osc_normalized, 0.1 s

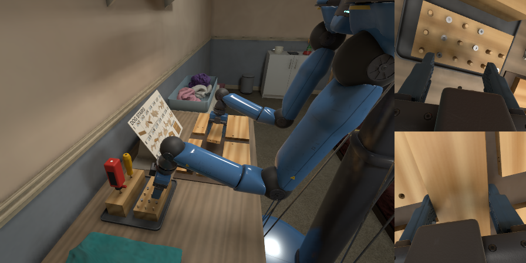R 484 -242 78, 6 12 -99, 99 11 8, 72. L 572 257 119, 37 -8 -92, 28 -94 19, 70. Base. Camera 254 707 681, 29 -80 -52, -94 -34 0

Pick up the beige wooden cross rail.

[0.006, 0.020, 0.048, 0.097, -0.041, -0.028, -0.31, 0.007, -0.009, 0.024, 0.076, -0.034, -0.050, 0.37, 0.000, 0.000, 0.000]
